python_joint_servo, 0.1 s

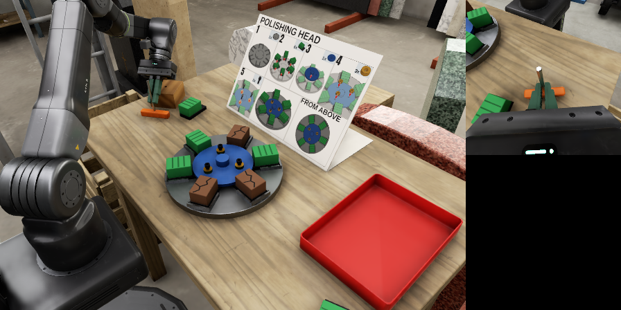R joints -44 59 56 6 110 7, 444 311 60, -57 -42 -71, -60 80 0, 5. Torso joints 415. Base. Camera 67 -642 631, 44 63 -64, 79 -61 -6
arm.servo_j([-0.770, 1.028, 0.971, 0.098, 1.919, 0.129])
arm.gripper.move(0.005)
torso.move(0.415)
base.move(0.000, 0.000, 0.000)

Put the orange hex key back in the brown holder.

arm.servo_j([-0.770, 1.019, 0.971, 0.098, 1.917, 0.128])
arm.gripper.move(0.000)
